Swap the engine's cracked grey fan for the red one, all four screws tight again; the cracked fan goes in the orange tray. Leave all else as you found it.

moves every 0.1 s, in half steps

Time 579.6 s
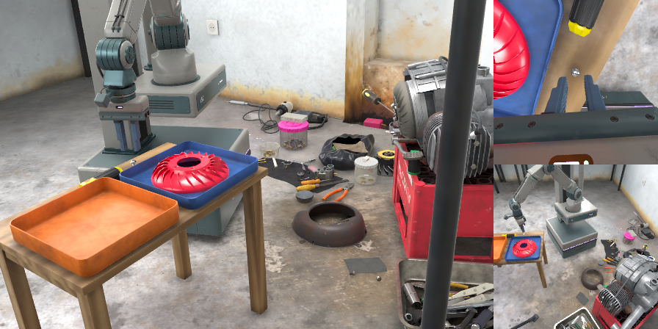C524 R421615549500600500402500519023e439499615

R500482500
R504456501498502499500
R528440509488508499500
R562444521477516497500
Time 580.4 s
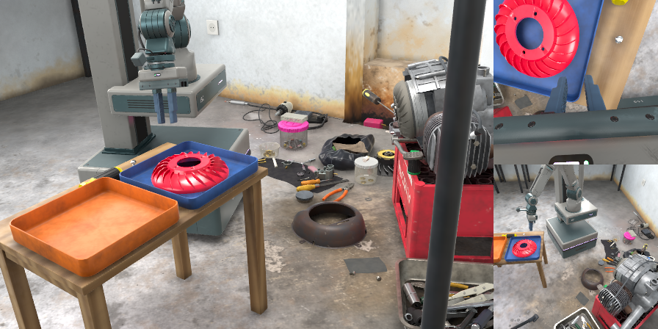C524 R448601557502595470407513535023e448484636

R629492529464518487500
R629496529467516484500
R632500532470512479500
R631502533473510476500
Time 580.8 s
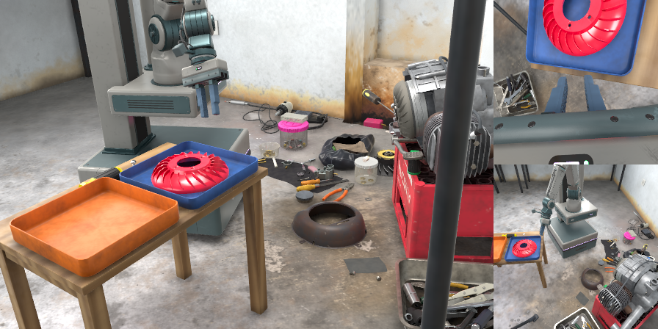C524 R474600563509585449414533539023e456481647

R630504538476508472500
R631506543479504468500
R627510548484502462500
R629516555490500457500
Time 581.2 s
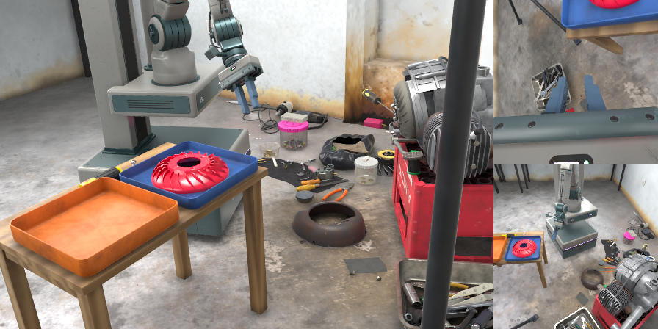C524 R500602572525574437426557537023e459482646

R625522561495498451500e513524454
R622526567500496447500
R618532576505492441500
R613536580512490436500
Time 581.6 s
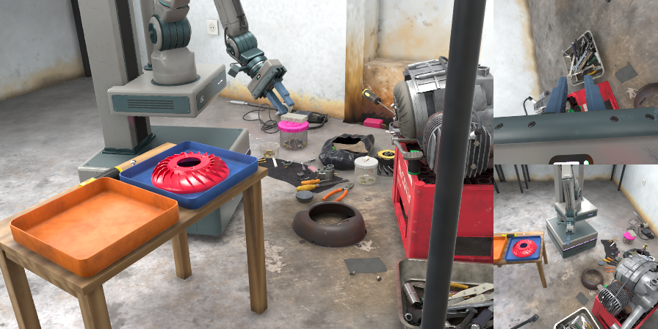C524 R524608587552560439451579536023e463488636

R607540588518488431500
R601542591525486428500
R598544596530484425500
R593544595536480421500
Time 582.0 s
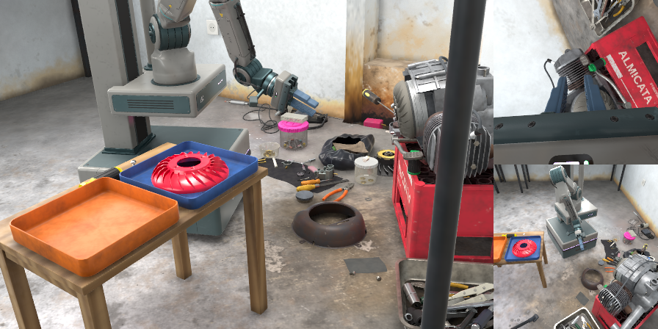C524 R544616605581536454489587549023e468509614

R592546594539478421500
R592544590539476424500
R601540581536476434500
R608534569531476443500e557654491
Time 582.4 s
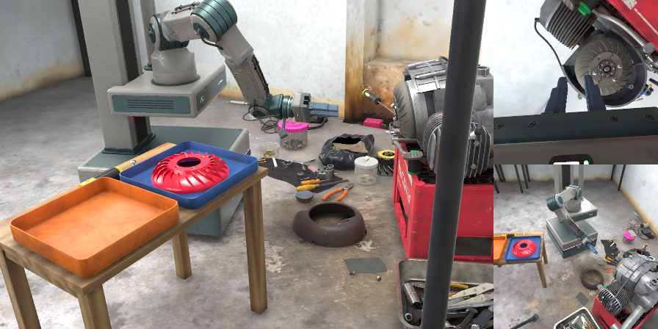C524 R563624622596501473519568570023e475547598

R612526554523476457500e560620514
R609520542515478468500e559588525
R598508523509484479500
R588500510506490489500
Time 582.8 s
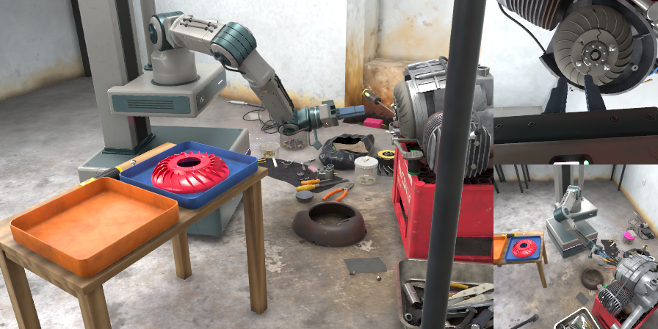C524 R584626630597483484523555580023e487565602

R572494498504494495500
R556494493
R533498493
hold
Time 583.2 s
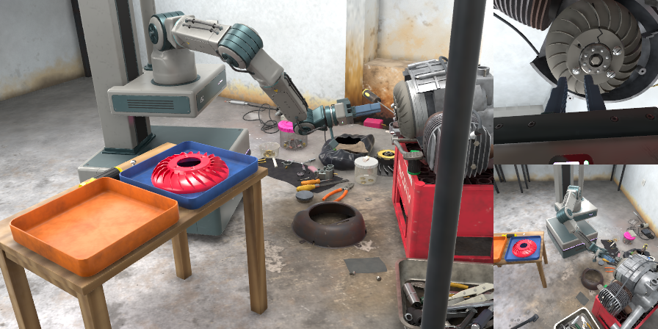C524 R594625629597481485522554581023e491567605

hold
hold
hold
R520498498497500500497
R538496494
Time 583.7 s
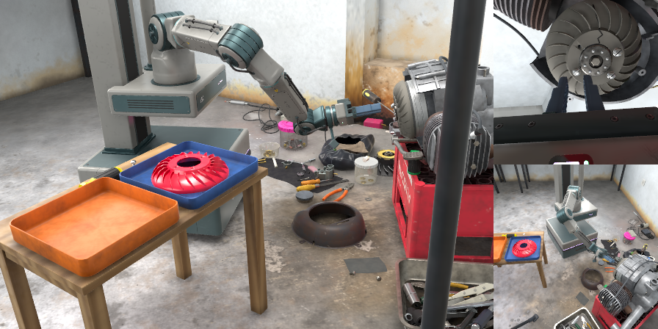C524 R595625629597482486522555581020e492567605

R542494495
R531494493
R522496497
R517498498
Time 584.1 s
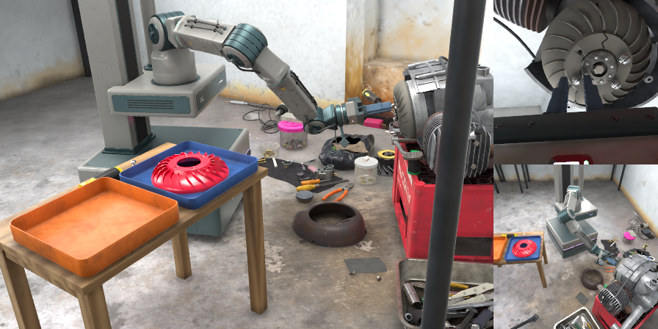C524 R602624628597481486522555580020e495568608

R508498499
R504498498
hold
hold
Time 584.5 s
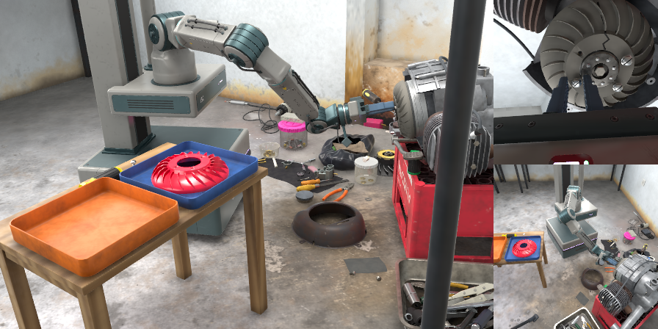C524 R603624628597482486522555580020e495568608

hold
R500500500454508507489
R500500503406516513500
R502498504380522518500
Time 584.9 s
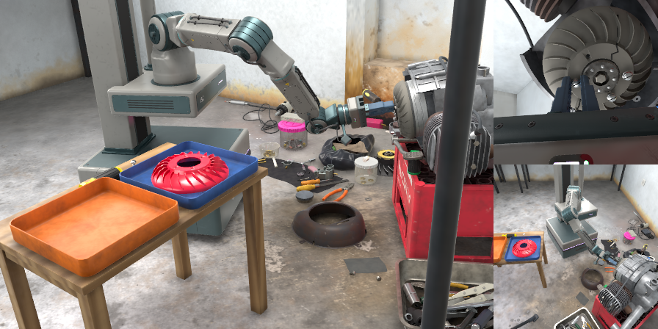C524 R603624628597482486523583551012e499564611

R500500503377522518500
R502500501377522518500
R500502503377522518496
R500502503377522518500e550466569
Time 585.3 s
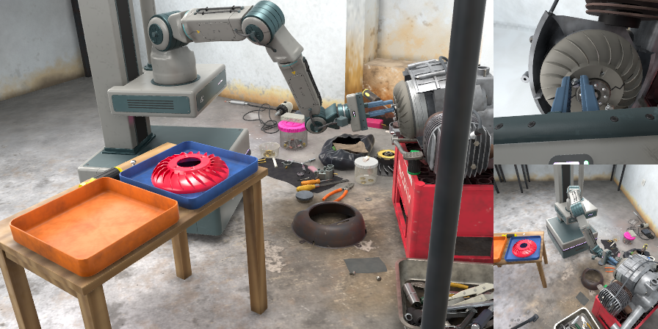C524 R603623628597481485513594467012e508556621

R500502503376522520500
R500504503376522520500
R502504501376522520500
R502504501376522520500
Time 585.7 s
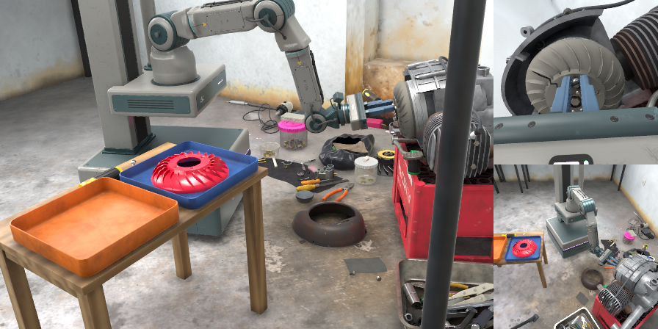C524 R603623628597481486494536407012e516551636

R502506501377522521500
R502506501377522521500
R502506501377522521500
R500506500376522520500
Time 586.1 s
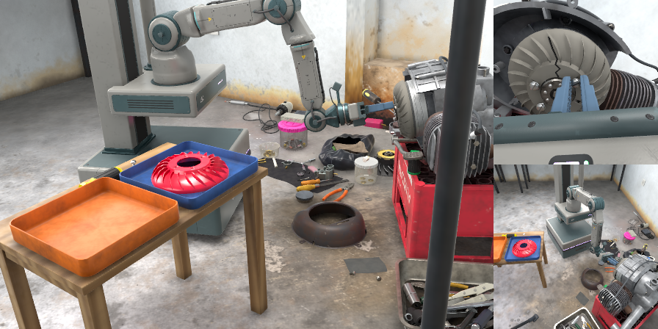C524 R603623629597481486479453414012e523550651

R501506498376524520500
R501504498377524521500
R500504497377524521500
R500504497377522521500
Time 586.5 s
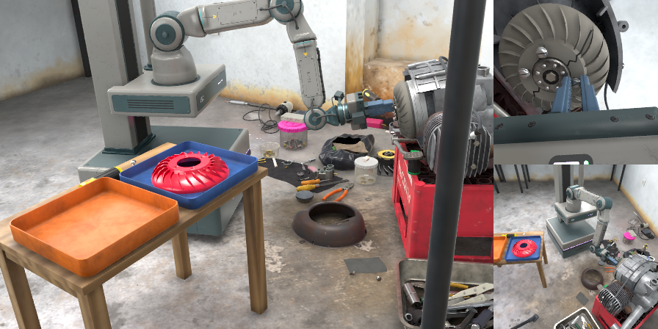C524 R603623630597481486479404483012e528553667

R500502497378522520500
R500502497397520516500
R500500497420516511500
R500500497454508507500
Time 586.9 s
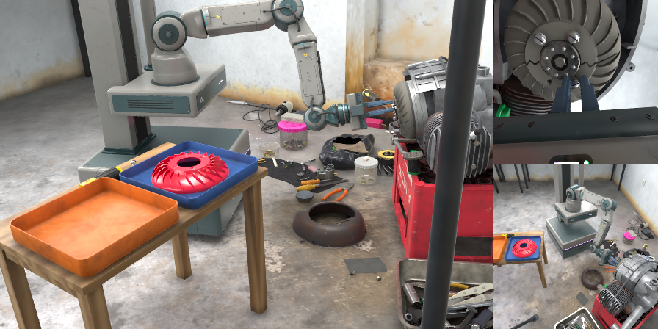C524 R603623630597482486490413548012e529559681

hold
hold
hold
R498500496549494492510
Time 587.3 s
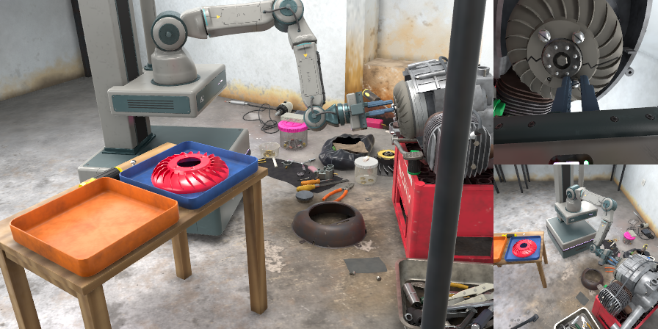C524 R603623630597482487491414550012e530560683

R497500498597484486509
R497500498623480482500
R500500503624478480500
R502500501624478480500
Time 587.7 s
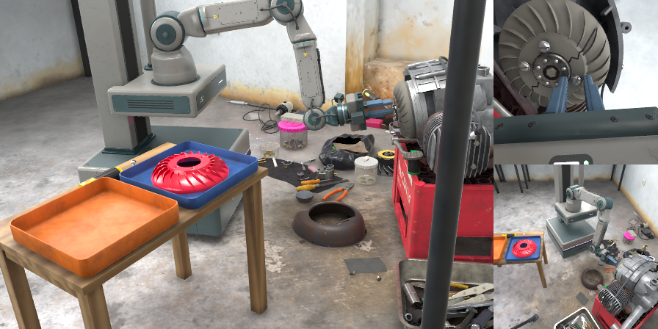C524 R603623629597482485479404480021e528553669

R500500503624476480500
R500500503623476482500
R499500502623476482500
R500500500623476482500
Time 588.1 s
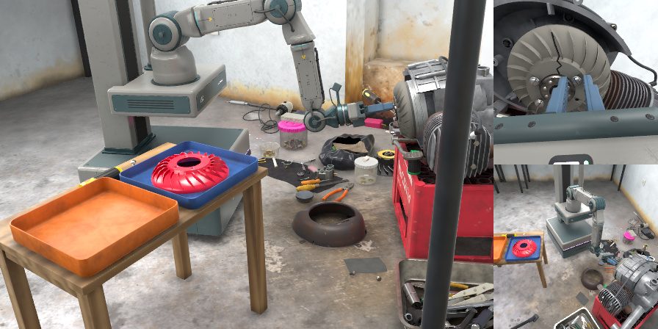C524 R603623629597482486480467408021e524550653

R500500497623478482500
R501500498620478482500
R500500500620476482500
R500500500622476480500
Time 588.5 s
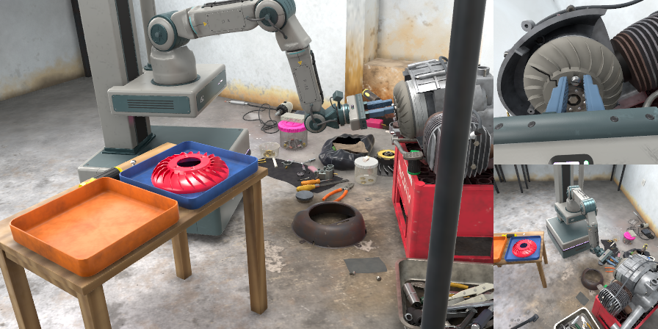C524 R603623629597482486497550413021e517550637

R498500499623476482500
R500502500622476483500
R500500500622476483500
R500500500623476482500
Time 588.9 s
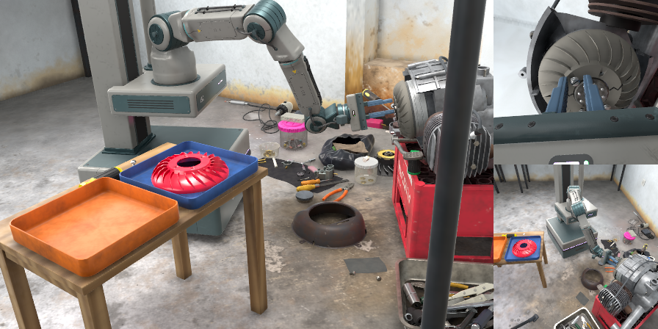C524 R603624628597482486515597482021e509555623

R500500500623478482500
R501500498620478482500
R501500498618476482500
R501500498601480484500
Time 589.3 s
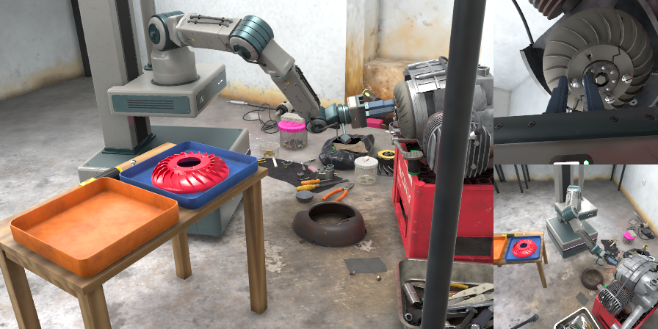C524 R603624628597482486523575561021e499563611

R500500500580484489500e472532474
R500498500546492493500
R500500500
hold
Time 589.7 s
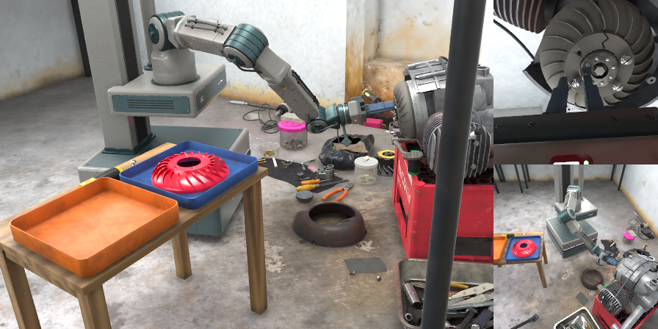C524 R603624628597482485522554581021e495568608

hold
hold
R500500500451508508488
R500500500403516514500
R500498503377522518500
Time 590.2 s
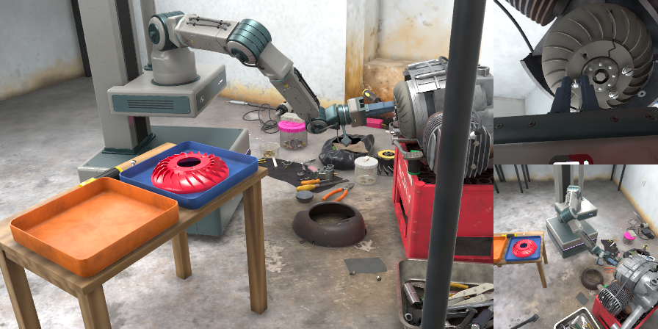C524 R603624628597482486523570567013e499564611

R500500503374522519500
R500500503374522519500
R502502504374522519495
R502502504374522519504e550466569
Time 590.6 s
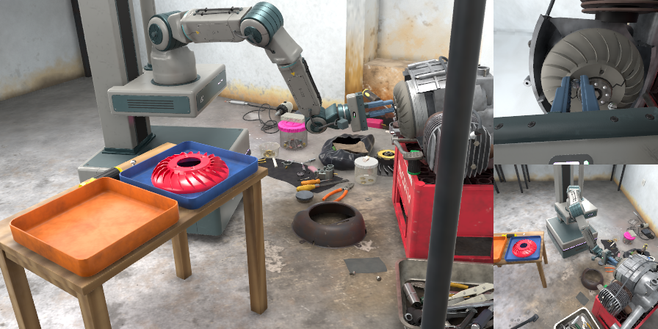C524 R603623628597481486515596475013e508556622

R502504504374522519500
R500504503374522521500
R500506503374522521500
R500506503374522521500
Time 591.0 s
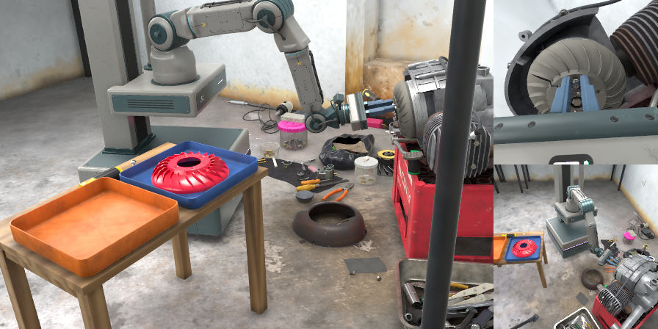C524 R603623628597481486495543410013e516550636

R502506501376522520500
R502506501374524521500
R500506500374524521500
R500506500374524521500
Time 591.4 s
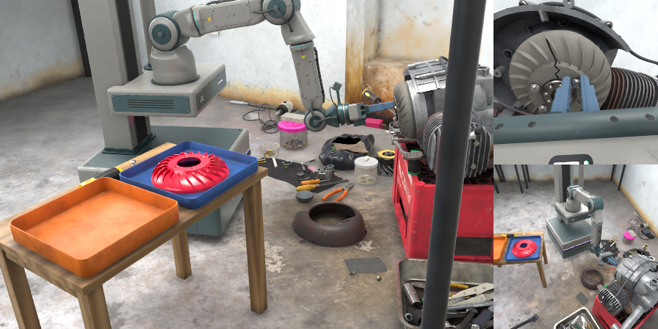C524 R603623629597481486479458412013e523549652

R500506500374522521500
R500506497373522520500
R500504497373522520500
R498504496374524519500
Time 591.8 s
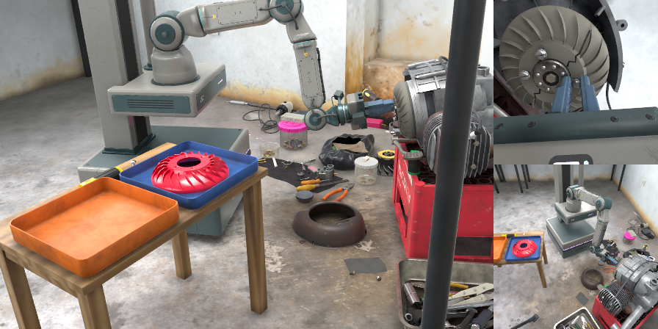C524 R603623630597482487479404479013e528553668

R499502494378524520500
R498500493397520516500
R496500495420516511500
R498498496455510506500
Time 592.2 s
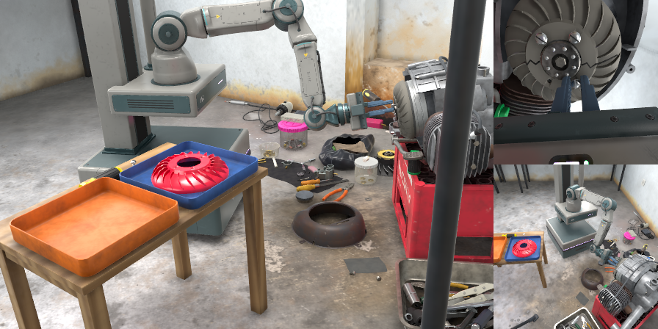C524 R603623630598482487491414551013e529560682

R498498496482506501500
hold
hold
R498498496549492492510
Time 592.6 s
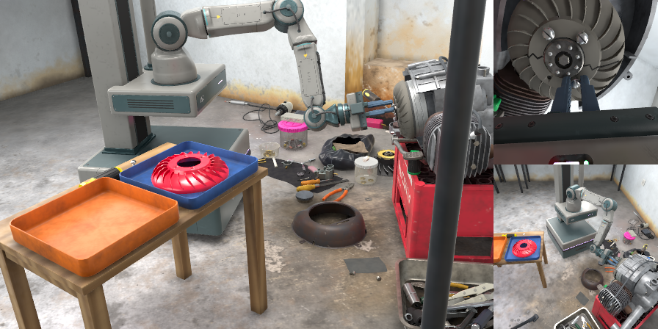C524 R603623630597482487493419558013e530561684

R497500498598484485508
R497500498626478481500
R499502502626478481500
R500500503626476481500
